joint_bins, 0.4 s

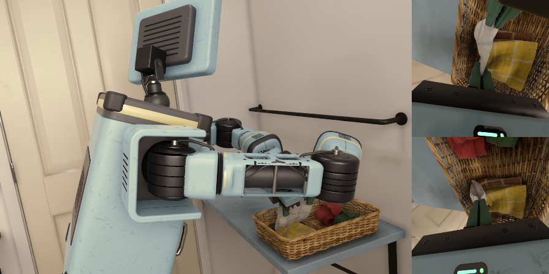R joints 101 20 -85 75 102 -74 -129, 540 -20 921, -16 42 -89, -4 -91 -42, 2. L joints 108 -2 -102 89 72 -102 87, 455 -5 900, 25 40 -88, -3 -90 -43, 3. Torso joints 444. Base. Camera -94 -882 1352, 33 93 -17, 93 -35 -13

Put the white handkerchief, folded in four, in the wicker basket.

118 142 133 135 130 136 115 0 123 107 120 103 127 125 124 0 128 128 128 128
